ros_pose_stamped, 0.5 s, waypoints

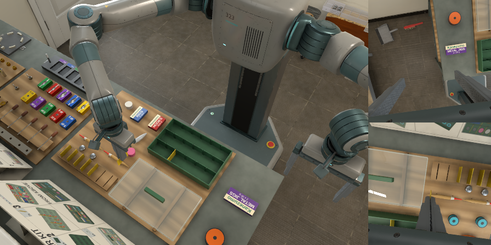R 673 -138 103, 1 0 -100, 1 -100 0, 1. L 493 422 259, 0 0 -100, 0 -100 0, 128. Base. Camera 975 352 1053, -46 -34 -82, -57 82 -1
right_pose: {position: {x: 0.6730, y: -0.1377, z: 0.1026}, orientation: {x: 1.000, y: 0.004, z: 0.005, w: 0.002}}
right_gripper: {position: 0.0009}
left_pose: {position: {x: 0.4933, y: 0.4220, z: 0.2585}, orientation: {x: 1.000, y: 0.000, z: -0.001, w: 0.001}}
left_gripper: {position: 0.1280}
base: {forward: 0.0000, left: 0.0000, turn_left: 0.000}

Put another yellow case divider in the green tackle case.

right_pose: {position: {x: 0.5103, y: -0.0358, z: 0.0940}, orientation: {x: 1.000, y: 0.004, z: 0.000, w: 0.001}}
right_gripper: {position: 0.0000}
left_pose: {position: {x: 0.4935, y: 0.4219, z: 0.2585}, orientation: {x: 1.000, y: 0.000, z: -0.001, w: 0.000}}
base: {forward: 0.0001, left: 0.0001, turn_left: 0.000}
